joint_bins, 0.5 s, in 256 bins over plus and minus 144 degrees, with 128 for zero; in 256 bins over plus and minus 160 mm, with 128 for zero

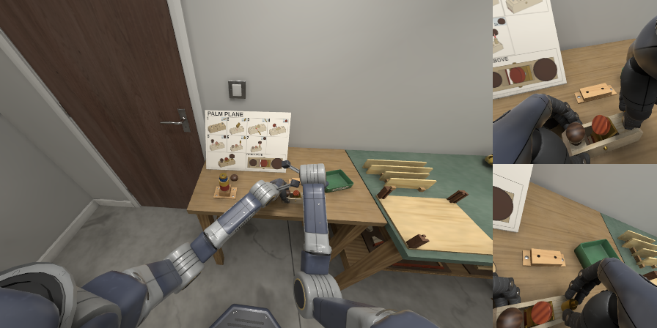R joints -21 31 17 88 -31 -87 32, 566 -203 61, -1 1 -100, 82 -58 -1, 12, tips 15 33 124, 24 60 125, 6 61 125, -10 40 60, -22 39 54. L joints -10 33 -34 74 6 -55 61, 562 -122 28, 5 -53 -85, -100 -8 -1, 32, tips 15 -23 124, 24 -70 125, 7 -70 125, -10 -43 56, -22 -42 51. Torso joints 618. Base. Head 6 43. Camera 116 9 625, 73 8 -68, 11 -99 0

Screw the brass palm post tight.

143 129 128 126 166 126 69 42 128 126 128 128 128 128 129 128 128 128 128 130 128 128 130 128 128 128 128 128 128 128 45 128 128 128 128 128 128 128 128 128 128 128 128 128 128 128 128 128 128 128 128 128
